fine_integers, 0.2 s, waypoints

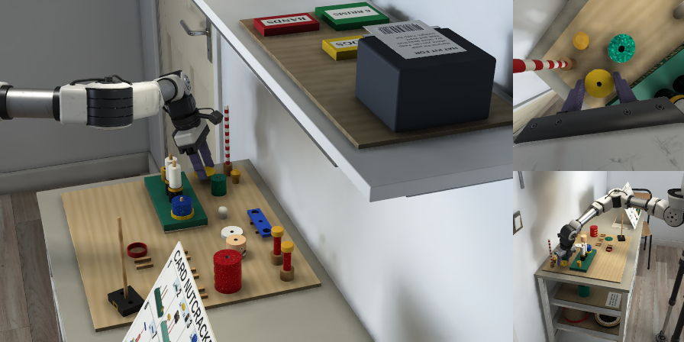R 822 97 46, 26 -16 -95, -52 -85 0, 51. Base. Camera 351 -1685 1044, 28 83 -48, 95 -32 -1
82245,9738,4589,29093,-8201,4605,5130,0,0,0

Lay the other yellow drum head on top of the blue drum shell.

81864,6880,11344,29103,-8176,4610,4843,-56,6,-3
